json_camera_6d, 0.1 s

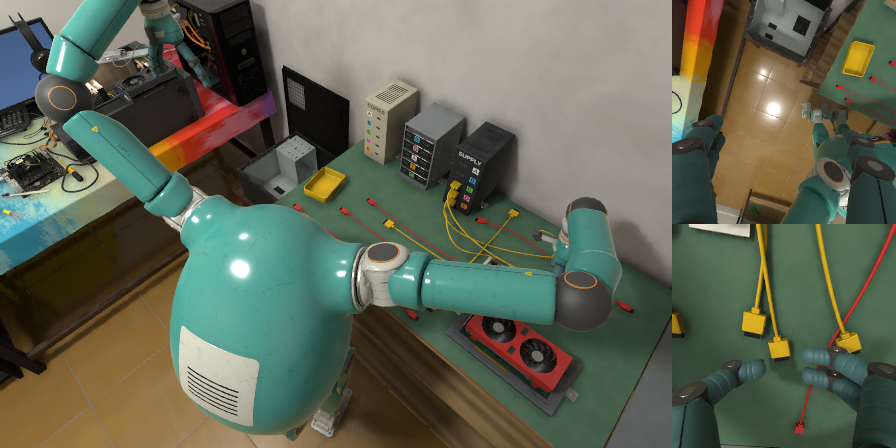R 568 132 999, 14 66 74, 56 -67 49, 34, tips 0 -26 129, 12 25 130, -12 25 130. L -379 -364 942, 4 61 79, 91 30 -28, 126, tips 0 75 145, 12 -74 147, -12 -74 147. Base. Camera 1722, -4 -62 -79
{"right": {"position": [0.568, 0.132, 0.999], "rotation": [-0.816, -0.350, 0.460, 0.562, -0.667, 0.489], "gripper": 0.034, "thumb": [0.000, -0.026, 0.129], "index": [0.012, 0.025, 0.130], "middle": [-0.012, 0.025, 0.130]}, "left": {"position": [-0.379, -0.364, 0.942], "rotation": [0.411, -0.729, 0.547, 0.910, 0.300, -0.285], "gripper": 0.126, "thumb": [0.000, 0.075, 0.145], "index": [0.012, -0.074, 0.147], "middle": [-0.012, -0.074, 0.147]}, "base": [0.000, 0.000, 0.000]}

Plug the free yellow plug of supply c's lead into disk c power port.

{"right": {"position": [0.568, 0.133, 1.002], "rotation": [-0.817, -0.348, 0.460, 0.561, -0.668, 0.489], "gripper": 0.034, "thumb": [0.000, -0.026, 0.129], "index": [0.012, 0.025, 0.130], "middle": [-0.012, 0.026, 0.130]}, "left": {"position": [-0.379, -0.364, 0.942], "rotation": [0.411, -0.729, 0.547, 0.911, 0.300, -0.284], "gripper": 0.126, "thumb": [0.000, 0.075, 0.145], "index": [0.012, -0.074, 0.147], "middle": [-0.012, -0.074, 0.147]}, "base": [0.000, 0.000, 0.000]}
